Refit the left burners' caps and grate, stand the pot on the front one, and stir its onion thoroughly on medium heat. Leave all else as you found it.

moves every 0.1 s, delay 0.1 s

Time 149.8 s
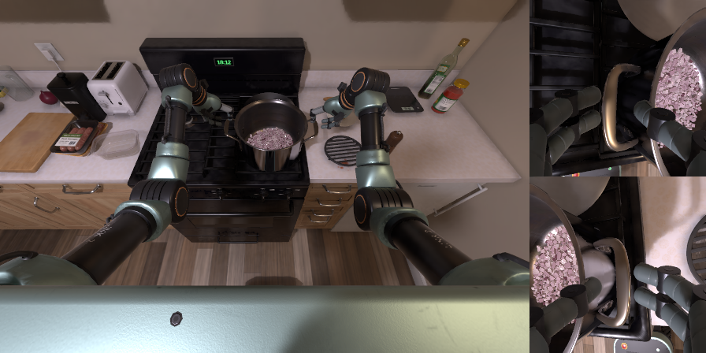C558 R548629390471588538594533496028t500477645i512522647m488522647e562603292 L460629394532588536594467496029t500523645i512477647m488477647e440600296 E500557

R500519498 L500519499
R500515498 L500515498
R500509498 L500508498
hold
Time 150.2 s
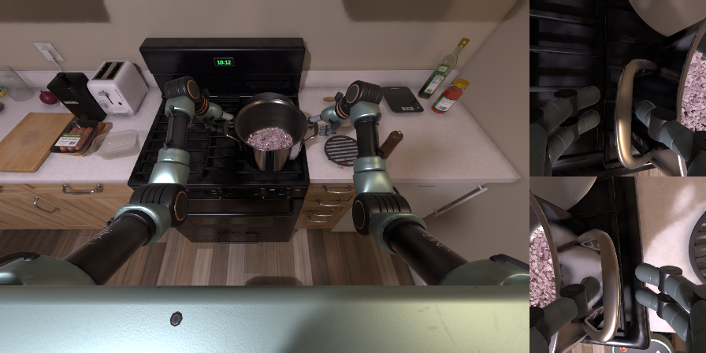C558 R547636390471588538594533496030t500476646i512523646m488523646e562606290 L460636394532588536594467496030t500524645i512477647m488477647e440602294 E500557

hold
L500499498
Rt500504499i500497500m500497500 Lt500497501i500505500m500504500
Rt500506499i500496500m500496500 Lt500496501i500506500m500505500
Rt500505500i500496500m500496500 Lt500495500i500506500m500505500
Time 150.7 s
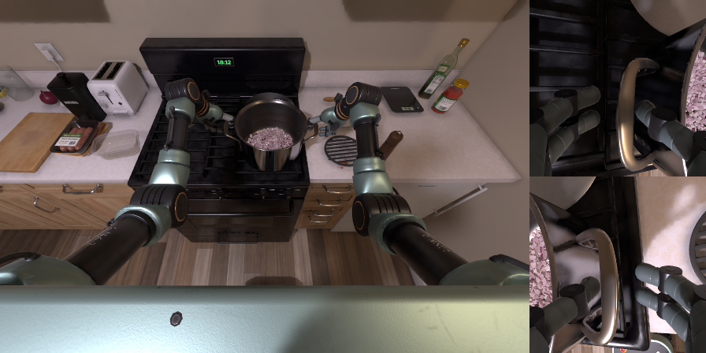C558 R547637390471588538594533496029t500477646i512523646m488523646e562606290 L460637394532588536594467496029t500524645i512478647m488477647e440602294 E500557

Rt500504500i500496500m500496500 Lt500494500i500506500m500505500
Rt500499500i500496500m500496500 Lt500498500i500506500m500505500
Ri500496500m500496500 Li500506500m500505500
Ri500496500m500496500 Lt500500499i500507499m500506500
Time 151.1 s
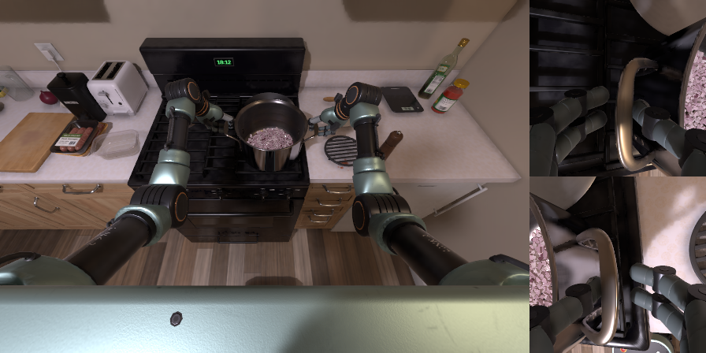C558 R547637390471588538594533496020t500480645i512517646m488517646e562606290 L460637394532587536594467496017t500519646i512486647m488485647e440602294 E500557

Ri500496500m500496500 Li500507499m500506500
Ri500496500m500496500 Li500506500m500506500
Ri500496500m500496500 Li500505500m500506500
Ri500496500m500496500 Li500501500m500503500
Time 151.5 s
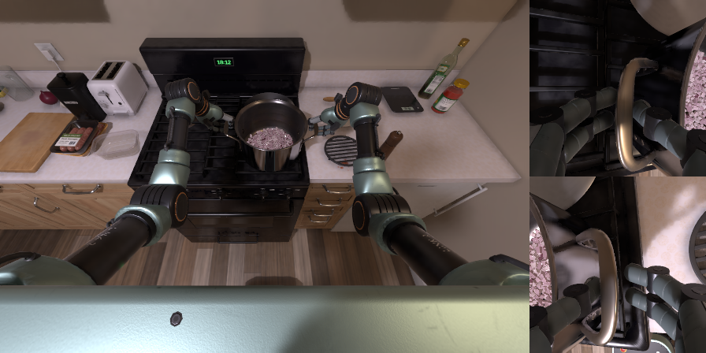C558 R547637390471588538594533496016t500480645i512513646m488513646e562606290 L460637394532588536594467496011t500520646i512494647m488491647e440602294 E500557

Ri500496500m500496500 Lt500492497i500504497m500505497
Ri500496500m500495500 Lt500482493i500511494m500511494
Ri500495500m500495500 Lt500477490i500515492m500514492
Ri500495500m500496500 Lt500477489i500516491m500512493
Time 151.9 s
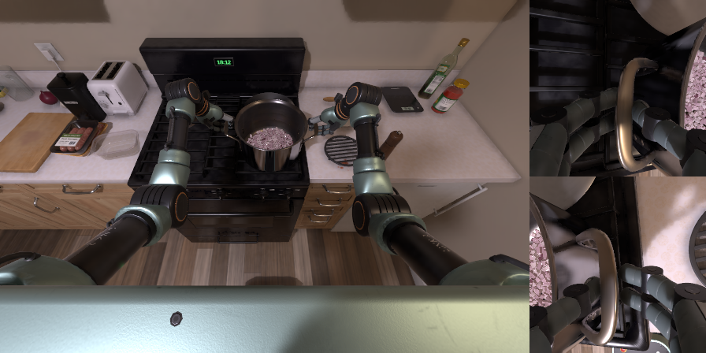C558 R547637390471588538594533496011t500479645i512508646m488508647e562606290 L460637393532588536594467496000t500516644i512496645m488500643e440602294 E500557

Rt500507498i500497498m500497498 Lt500478488i500519489m500509494
Rt500519493i500490494m500490494 Lt500479488i500519488m500510494
Rt500529486i500484490m500483490
Rt500529484i500484490m500483490 Lt500478488i500520489m500511495
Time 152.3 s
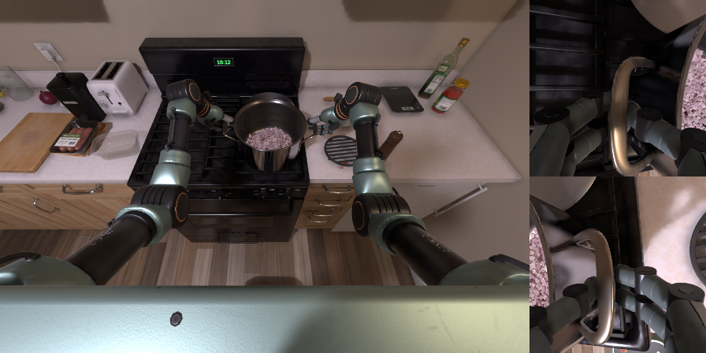C558 R547637389471588538594533496004t500481645i512502644m488502644e561606289 L461638393532588536594467496000t500511643i512499644m488504640e440602293 E500557

Rt500526486i500484492m500488494 L496494499501500501500i500518490m500510495
Rt500523488i500485492m500492496 Lt500477487
Rm500492496 Li500517490m500510495
Rt500523488i500486492 Lt500476487
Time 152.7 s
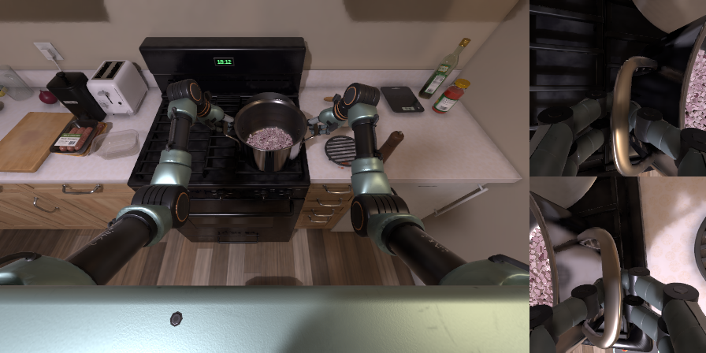C558 R546638389471588538594533496000t500488643i512497642m488493640e561606289 L461638393532588535594467496000t500511643i512502644m488506640e441602293 E500557

Rt500524487m500491495 Lm500510494
Li500518489
Ri500485491m500490495 Lt500476486m500511493
R506492498 L495490499
R506487498t500524487 L496486499t500475486
R506482499 L496481499
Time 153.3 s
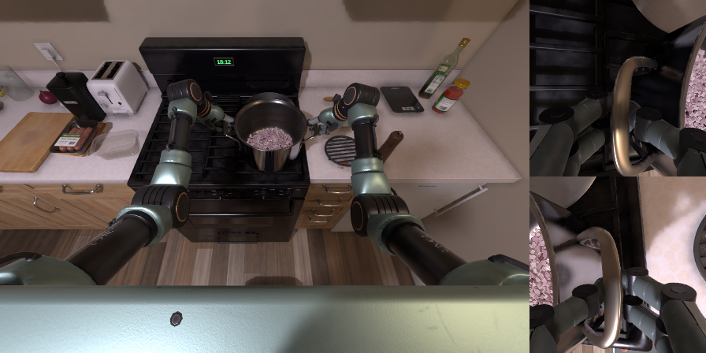C558 R546638389471588537594533496000t500488643i512497643m488492640e561606289 L461638393532588535594467496000t500511643i512502644m488507641e441602293 E500557

R505478499t500525486i500484490m500490494 L495478498
R505475498 L494474498i500518489
R504472498 L494471498
R505473498i500484490 L494473499
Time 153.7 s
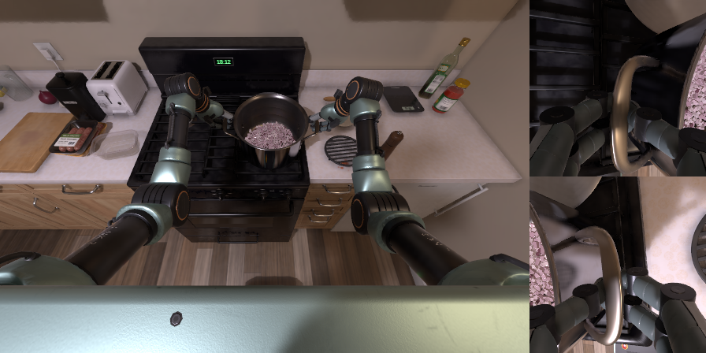C558 R546631389471588537594533496000t500488643i512497643m488492641e561604290 L461631392532588535594467496000t500511644i512502644m488507641e441601294 E500557

R505478498 L495478498i500518489
R505484498 L495484499
hold
Ri500483489
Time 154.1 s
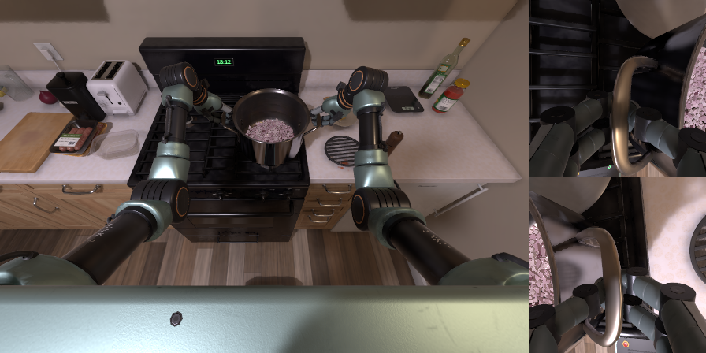C558 R546627389471588537594533496000t500488643i512497643m488492641e561603291 L461627393532588535594467496000t500511644i512502644m488507641e441600295 E500557

hold
hold
B500504500
B500512500
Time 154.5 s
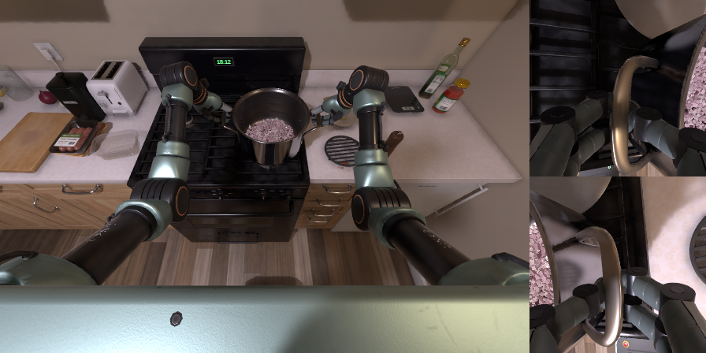C558 R546626389471588537594533496000t500488643i512496643m488492641e561603291 L461626393532588535594467496000t500511644i512502644m488507641e440600295 E500557

B500523500
B501532500
B501542500
B501550500
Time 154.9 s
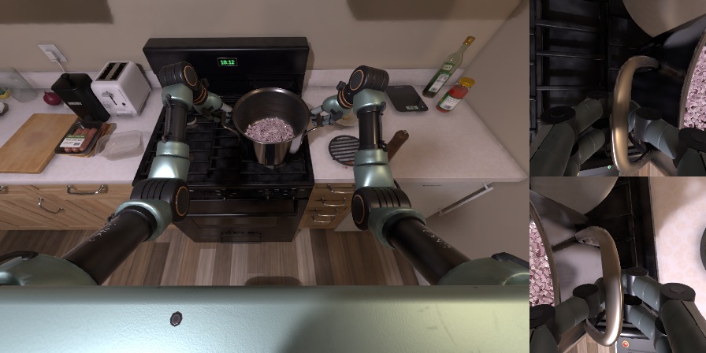C558 R545627389471588537594533496000t500488643i512496643m488492641e559603291 L460626393531588535595468496000t500511644i512502644m488507641e438600295 E500557

B500558499
B501562499
B501567500
B501571500
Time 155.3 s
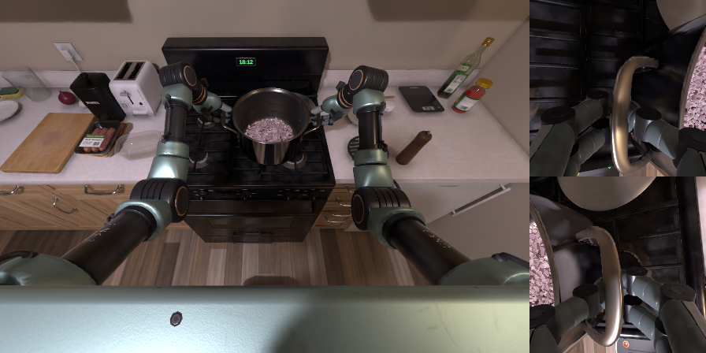C558 R546626389471588537594533496000t500488643i512496643m488492641e561603291 L461627393532588535594467496000t500511644i512502644m488507641e440600295 E500557

B501574500
B501575499
B501572500
B500572500
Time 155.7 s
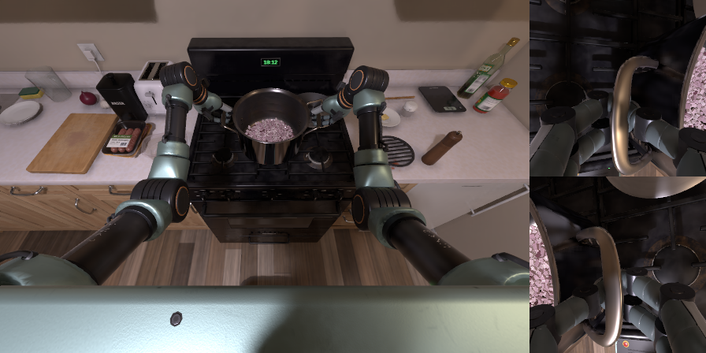C558 R546626389471588537594533496000t500488643i512496643m488492641e561603291 L461627393532588535594467496000t500511644i512502644m488507641e441600295 E500557

B501567500
B501562499
B501557499
B500551500
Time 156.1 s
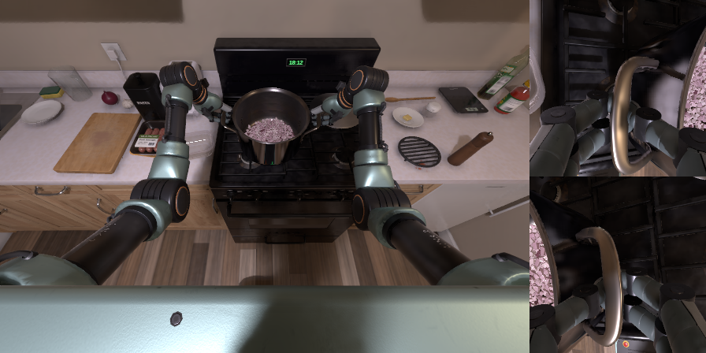C558 R546626389471588537594532496000t500488643i512496643m488492641e559603291 L461627393532588535594467496000t500510644i512502644m488507641e439600295 E500557

Rt500525487 B500542500
B500533500
Rt500525486i500482488 B501524500
Rm500489493 B501514500
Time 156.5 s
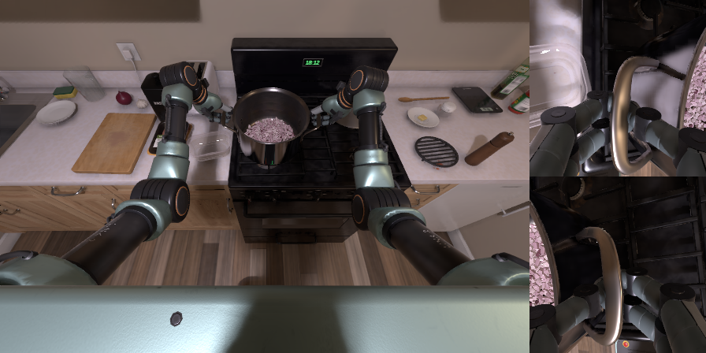C558 R546626389472588537595532496000t500489644i512496643m488492641e563603291 L462627393532588535594467496000t500510644i512503644m488507641e442600295 E500557

hold
hold
hold
hold
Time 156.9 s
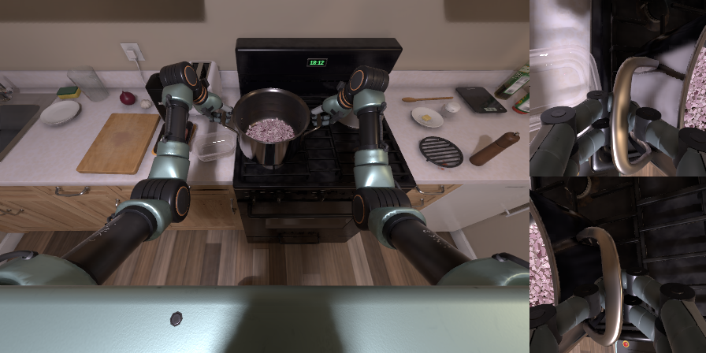C558 R546627389471588537594533496000t500489644i512496643m488492641e562603291 L461627393532588535594467496000t500510644i512502644m488507641e441600295 E500557

hold
Lt500475485
hold
hold
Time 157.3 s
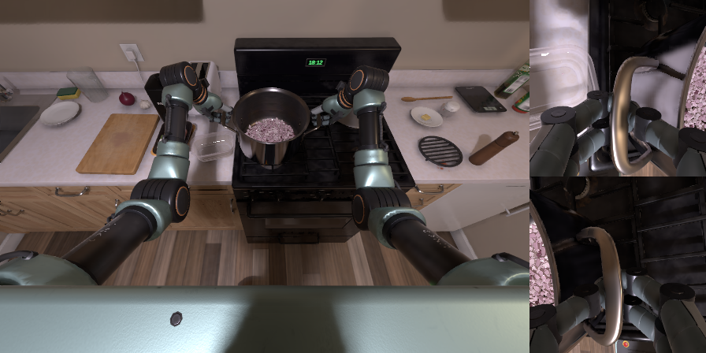C558 R546626389471588537594533496000t500489644i512496643m488492641e561603291 L461626393532588535594467496000t500510644i512503644m488507641e441600295 E500557

hold
R501502493500500500500 L501502493500500500500
R500507490 L501507490
R501511487 L499512487i500518489
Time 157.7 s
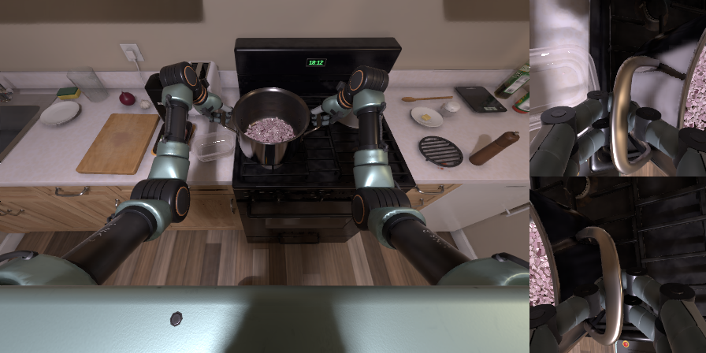C558 R546629387471589536595532495000t500490643i512496643m488492641e560605290 L461629391532589534595468497000t500509643i512502644m488506641e441601293 E500557

R502507488t500525485i500481488m500488493 L498507488t500476486i500519488m500512493
R502509490 L498509490
R502507495 L498507495
R502505498 L498505498i500520488
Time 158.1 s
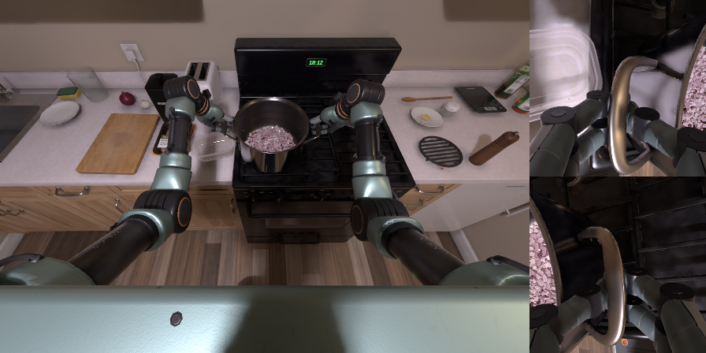C558 R546635384471589536594533495000t500490643i512497644m488492641e561608286 L462635388532588534594467497000t500509643i512502645m488506641e441605290 E500557

R502503499 L498502500
R502501498 L497500499m500513493
R501500497 L497499498i500520487
R502498497i500484490 L498497498i500521487
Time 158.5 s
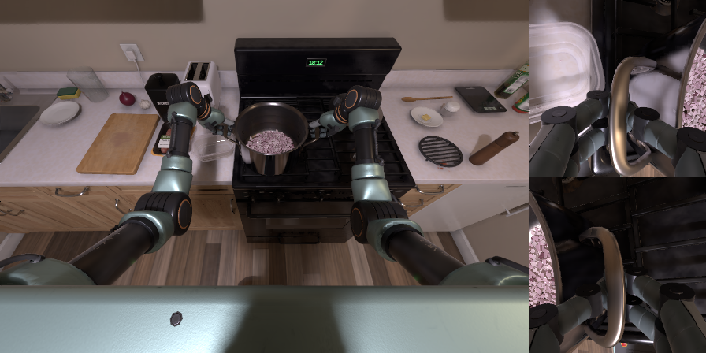C558 R546638384471588537594533495000t500491643i512496643m488492641e561609285 L462638388532588534594467497000t500509643i512502645m488507642e441606290 E500557

Ri500484490 L498497498m500513492
Rt500525485m500487492
hold
R502500499t500518490i500493495m500497497 L498498499t500481490i500515491m500510494
Rt500504498i500505500m500508502 L498499499t500493497i500505497m500503498
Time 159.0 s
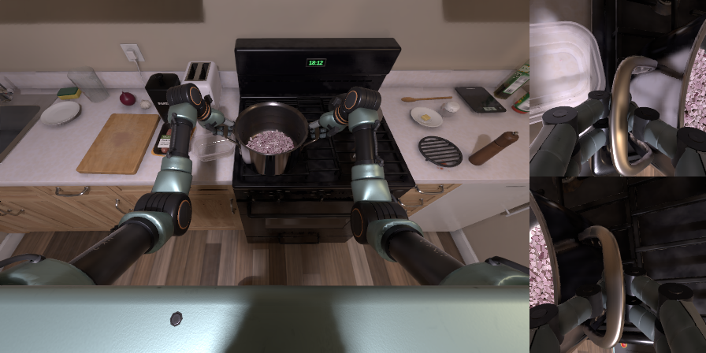C558 R546638385471588537594533496000t500491643i512495643m488492641e561609286 L462639389532588534594467496000t500509643i512503645m488507642e441606290 E500557

R502500498t500492502i500515503m500517504 Lt500501500i500499500m500499500
R502501498t500483502i500522503m500519504 L499499499t500502499i500498500m500498500
R501501499t500481502i500521503m500520504 L500500499t500502499i500496500m500497500
Rm500515502 L500499499t500503499i500495500m500496500
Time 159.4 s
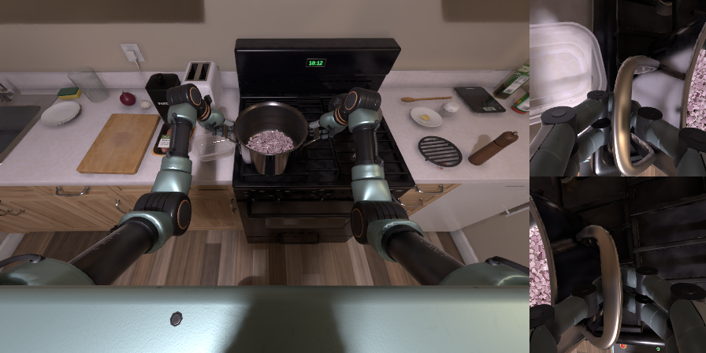C558 R547639385472588537595532496012t500481645i512512646m488509645e562609286 L461639389532588535594467496000t500512644i512502645m488505642e441606291 E500557

R496497499t500489500 L501498499t500514501i500480501m500480503
R495491499t500491500m500505500 L501492499t500519501i500480501m500477504
R495486499 L503486498t500520502i500484502m500480504
R495483499t500491501 L504483498t500518501i500492501m500489502
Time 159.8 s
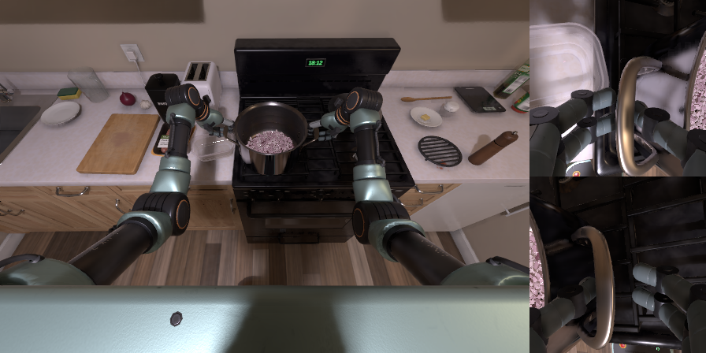C558 R547638385471588537594533496029t500475644i512521647m488521646e562609287 L460638389532588535594467496014t500520644i512487645m488490644e440606291 E500557

R496484499 L505483499t500515501i500496501m500494501
R497489499 L505488499t500513501i500498500
Rt500493502 Lt500511501
Rt500493502
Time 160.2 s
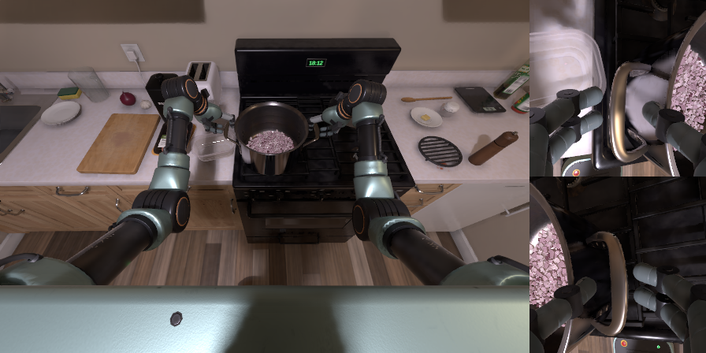C558 R547633385471588537594532496032t500473644i512522647m488522646e562608288 L460633389532588535595468497034t500530644i512479647m488479646e441604292 E500557

hold
Lt500509502
hold
hold
Lt500508502
hold
hold
hold
Rt500494502
hold
Lt500508501
hold
hold
hold
Rt500494501
Rt500494500
Lt500507501
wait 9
Lt500506501
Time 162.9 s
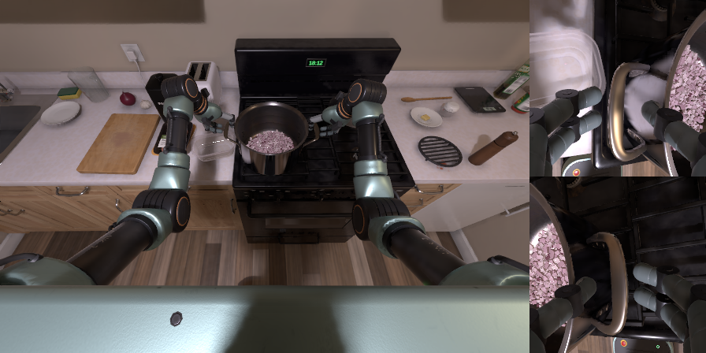C558 R547633385472588537595532496032t500472645i512522647m488522646e562608288 L460632389532588535595468496033t500529645i512478646m488479646e441604292 E500557

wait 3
R499493499 L503493498
R500486498 L502485498
R502475498 L499473498
R503469496501501500500t500495501 L495467496501501501500
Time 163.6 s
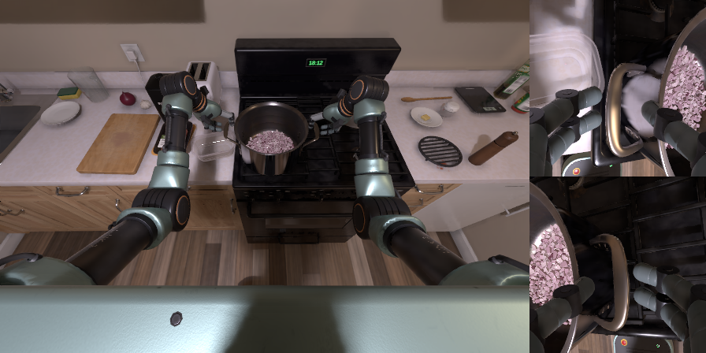C558 R547628385471588537594533496036t500468646i512522647m488522646e562607289 L460627389532588535594467496037t500533646i512478646m488479646e440603293 E500557

R507472487501507499500t500502500 L483477487502505505500t500499500
R509480476502514499500t500508500 L470492477503509510500t500493499
R509494461502520499500t500509499 L459505468504513515500t500490499
R507507451502524500500t500507499 L454511464504515517500t500491499
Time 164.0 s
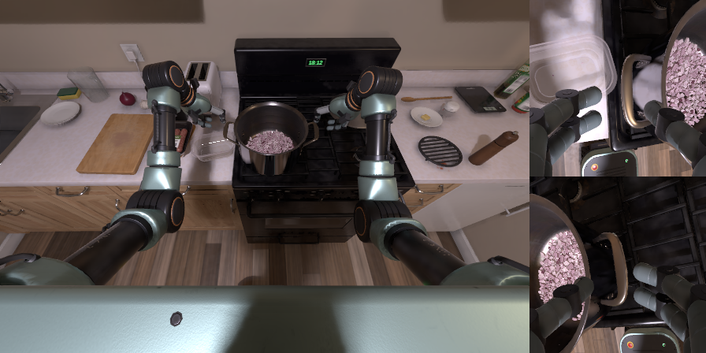C558 R551620377479587544593532481031t500473646i512522647m488522646e562611283 L449623381524590536597480484033t500528646i512478646m488479646e435607289 E500557

R506517445501526502500 L452515460504517519500t500495500
R505521447501524504500 L453515460504517520500
R505523452500521504500 L455515459503518522500
R504520460500516503500 L457514461503518523500
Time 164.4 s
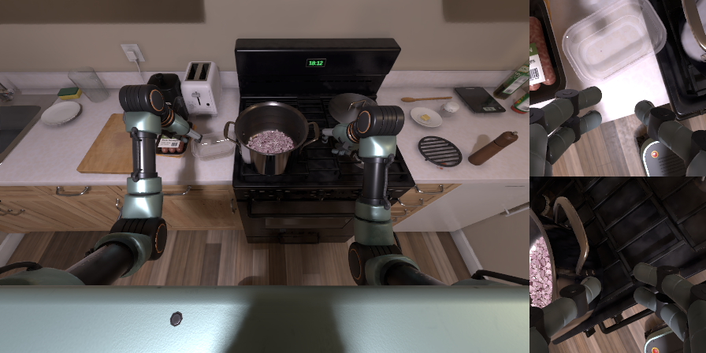C558 R553626358490586550581536454028t500477645i512522647m488522646e560622267 L432628368510592537593505464028t500523646i512478646m488478646e427614280 E500557

R503515472499511502500 L460512462503519523500
R502509483499507501500 L463510464503519523500
R501504492 L468507467502518522500
L474504471501517520500
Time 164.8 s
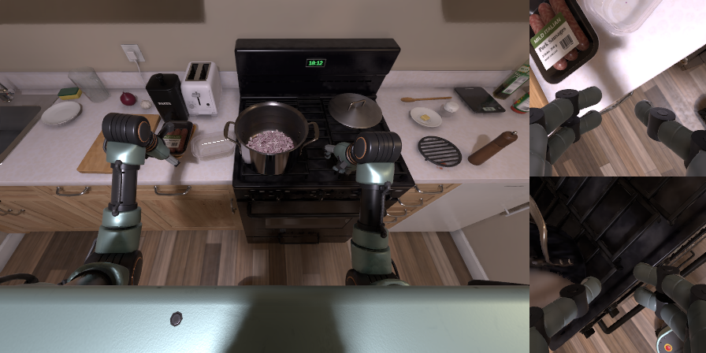C558 R554632349496586551573537443028t500477645i512522647m488522646e557626254 L415633353490590542573535442028t500523646i512478646m488478646e415620263 E500557

R501499499500500500500 L483501480500513514500
R501499499 L490500487500508509500
L496500494500504505500
L499500497500501502500
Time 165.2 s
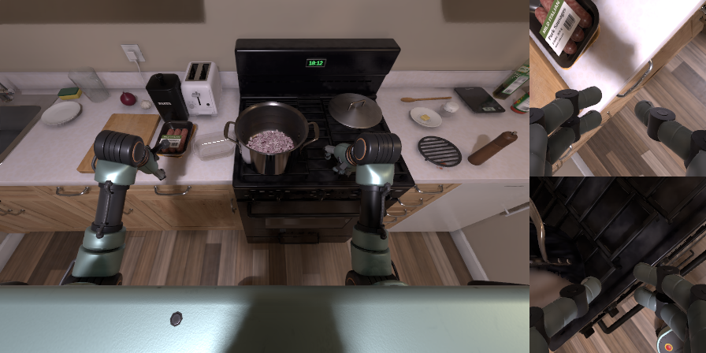C558 R554632348496586551573537442028t500477645i512522647m488522646e557627253 L408634346481587545556547432028t500523646i512478646m488478646e407621252 E500557

hold
hold
hold
B501495502
B503488506
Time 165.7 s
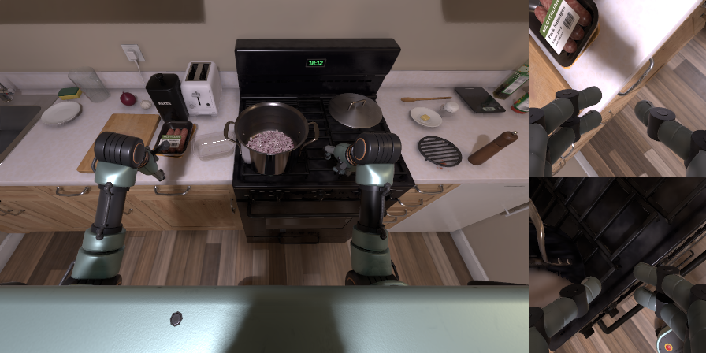C558 R555632348496586551573537443028t500477645i512522647m488522646e557627253 L408634346480587545555548431028t500523646i512478646m488478646e407621251 E500557

B505478510
B507469514
B509460518
B511452522
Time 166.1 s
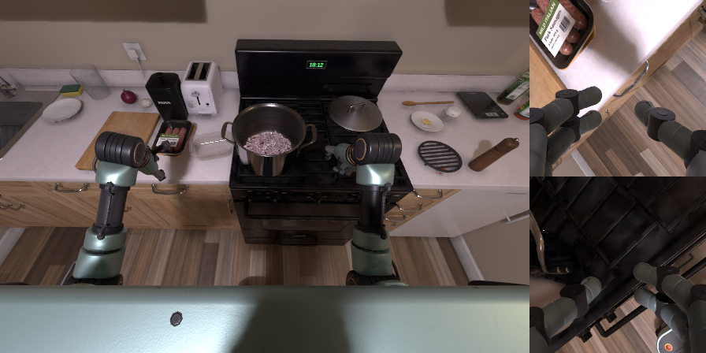C558 R555632348496586551573537442028t500477645i512522647m488522646e557627252 L409634346480587545555547431028t500523646i512478646m488478646e407621251 E500557

B513445524
B514440527
B515435529
B517431531
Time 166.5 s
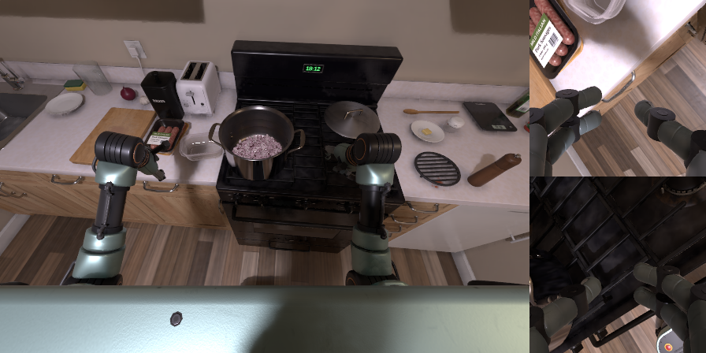C558 R555632348496586551573537443028t500477645i512522647m488522646e554627252 L408634346480587545555548431028t500523646i512478646m488478646e404621252 E500557

L502498499 B518430532
B518429533
B517428533
B516430531
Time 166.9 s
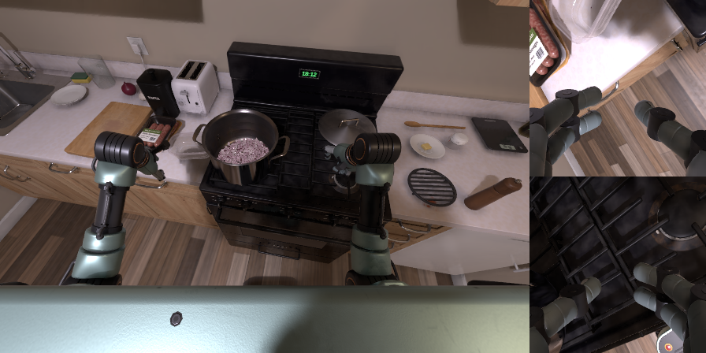C558 R554632348496586551573537443028t500477645i512522647m488522646e553627252 L408634346480587545555548431028t500523646i512478646m488478646e403621251 E500557

B516432531
B516436529
B515441527
B513447524
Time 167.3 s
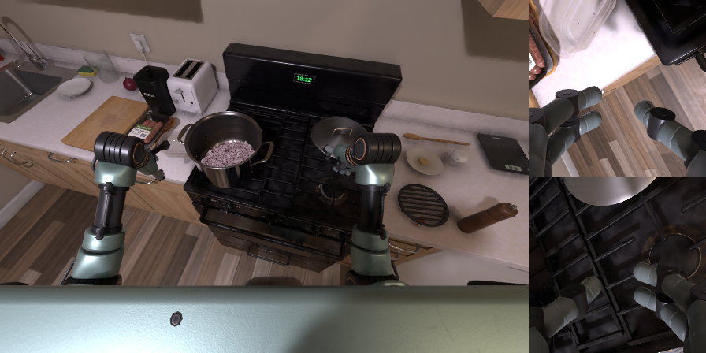C558 R554632348496586551573537443028t500477645i512522647m488522646e553627252 L408634346480587545555548432028t500523646i512478646m488478646e403621251 E500557

B510454521
B508463517
B506472513
B504481509
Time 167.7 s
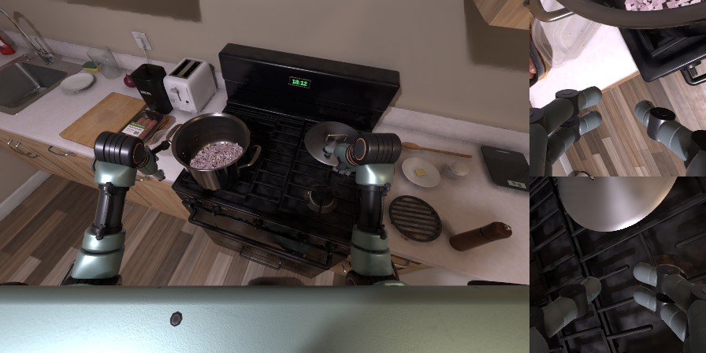C558 R554632348495586551573538443028t500477645i512522647m488522646e554627252 L408634346480587545555548431028t500523646i512478646m488478646e404621250 E500557

B502490505
hold
hold
hold
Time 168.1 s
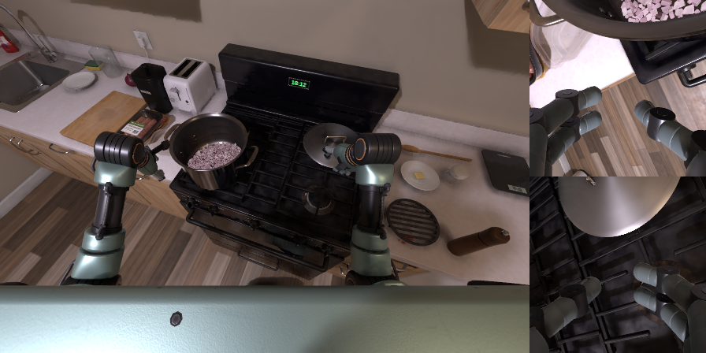C558 R554632348496586551573537443028t500477645i512522647m488522646e557627253 L408634346480587545555548431028t500523646i512478646m488478646e406621251 E500557

hold
hold
L502499499t500499500i500501500
L500502497501503502500t500497499m500501500
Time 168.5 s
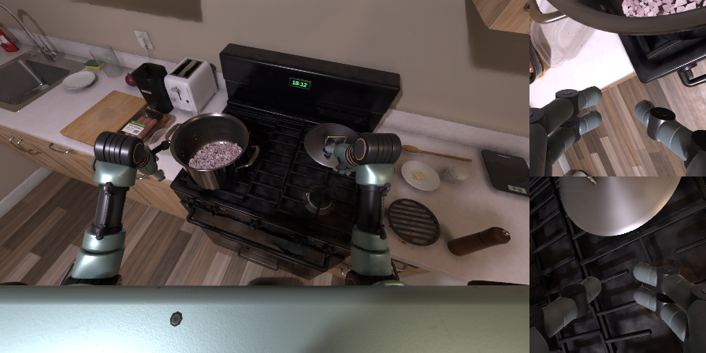C558 R554632348496586551573537443028t500477645i512522647m488522646e557627253 L408634346480587545555548431028t500523646i512478646m488478646e407621251 E500557

L497506494501507505500t500493498i500505499m500504499
L493513489502513509500t500498500i500501500m500501500
L493518487503519513500t500495499i500504499m500504499
L494522484503524515500t500503501i500499501m500499501
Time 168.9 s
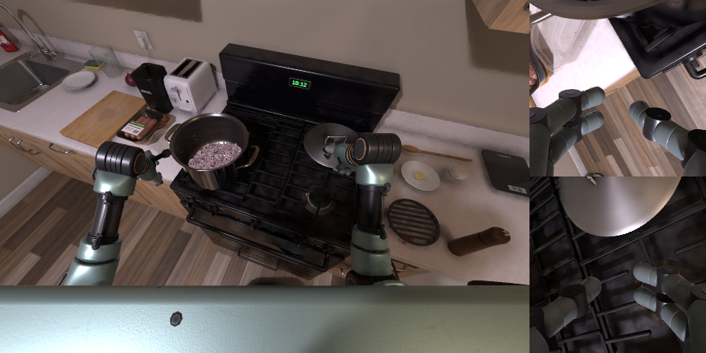C558 R554632348496586551573537443028t500477645i512522647m488522646e557627253 L406639343478584550537555425020t500518645i512481646m488481646e403621241 E500557

L498522484503526516500m500499501
L500522484503527516500t500503501
L503521485504526515500i500499500
L505521485504527515500
